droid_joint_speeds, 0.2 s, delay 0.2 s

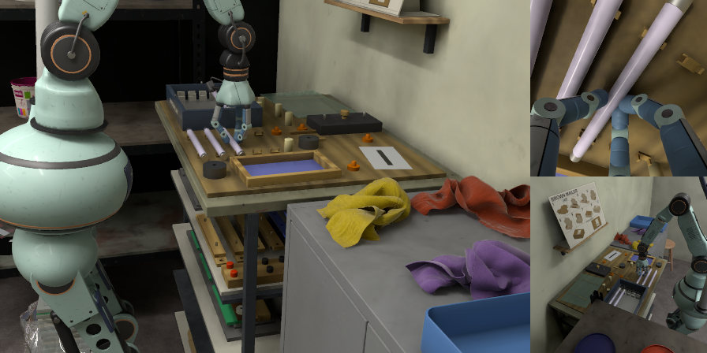R joints -2 21 130 -1 24 3, 366 14 34, 0 0 -100, 100 -1 0, 8, tips 0 -20 146, 6 5 147, -5 5 147. Torso joints 315. Base. Camera -3 -1356 495, 29 88 -37, 95 -30 3

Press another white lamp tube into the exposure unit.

[-0.01, -0.21, -0.02, 0.00, 0.23, 0.01, 0.82, 0.000, 0.000, 0.000, 0.000, 0.000, 0.000, 0.000, 0.000, 0.000, 0.000, 0.000, 0.000, 0.00]
